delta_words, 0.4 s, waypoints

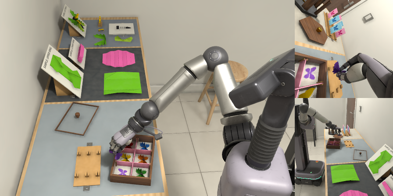R -88 866 762, -32 95 5, -72 -20 -66, 0, tips 12 30 104, 13 49 105, 5 37 61, -8 34 53. Base. Camera 982, 2 62 78, 100 -3 0

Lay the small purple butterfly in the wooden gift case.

R right 9 up 1 near 4 tipnear 6 cw 18 tipright 6t500500500i500498499m500500500r500500501 B500500500
